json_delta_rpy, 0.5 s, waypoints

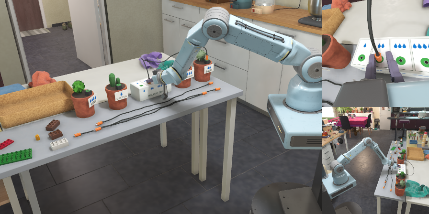R 730 -246 853, 73 -56 -40, -61 -80 0, 22. Base. Camera 537 1239 1484, 8 -88 -46, -100 -7 -4

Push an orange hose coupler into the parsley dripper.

{"arm": {"position": {"x": -25.4, "y": 16.0, "z": 13.7}, "rotation": {"roll": 0.1, "pitch": -0.1, "yaw": -0.1}}, "base": {"forward": -0.1, "left": -0.1, "turn_left": 0.0}}
